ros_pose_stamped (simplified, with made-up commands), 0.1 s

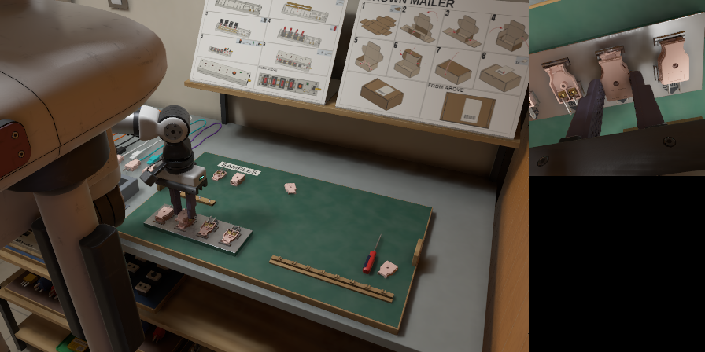R 562 59 866, 0 0 -100, 0 100 0, 28. Base. Camera -130 -481 1505, 76 37 -54, 43 -90 0
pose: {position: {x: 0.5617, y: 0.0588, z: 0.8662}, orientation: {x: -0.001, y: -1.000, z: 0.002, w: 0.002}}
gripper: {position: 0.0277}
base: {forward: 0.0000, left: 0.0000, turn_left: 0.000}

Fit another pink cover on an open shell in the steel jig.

pose: {position: {x: 0.5617, y: 0.0588, z: 0.8632}, orientation: {x: -0.002, y: -1.000, z: 0.002, w: 0.002}}
gripper: {position: 0.0178}
base: {forward: -0.0002, left: 0.0001, turn_left: 0.000}
